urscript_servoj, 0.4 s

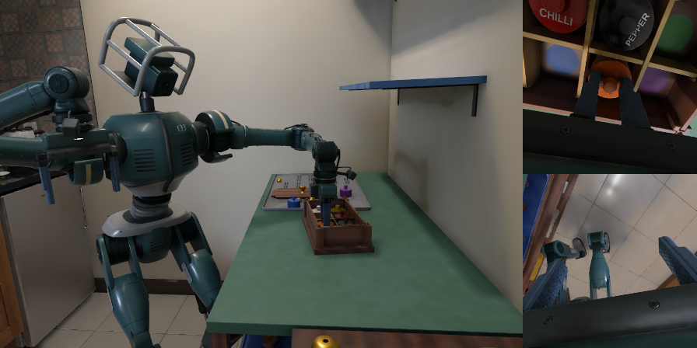R joints 115 62 -86 114 -68 109 -125, 372 -273 270, 0 0 -100, 0 -100 0, 110. L joints 74 70 -77 105 84 -89 -91, 428 360 61, 0 0 -100, 81 -59 0, 24. Torso joints 310. Base. Camera 1141 -403 443, -78 58 -22, 60 79 -5
servoj([2.0028, 1.0863, -1.4978, 1.9823, -1.1882, 1.8977, -2.1734]) # right
rq_move(0) # right
servoj([1.2944, 1.2221, -1.3522, 1.8344, 1.4710, -1.5586, -1.5964]) # left
rq_move(200) # left
set_torso([0.310])
set_base([0.000, 0.000, 0.0000])

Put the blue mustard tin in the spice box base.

servoj([2.0032, 1.0864, -1.4976, 1.9833, -1.1878, 1.8976, -2.1726]) # right
servoj([1.3369, 1.2581, -1.3126, 1.8709, 1.5182, -1.6307, -1.5928]) # left
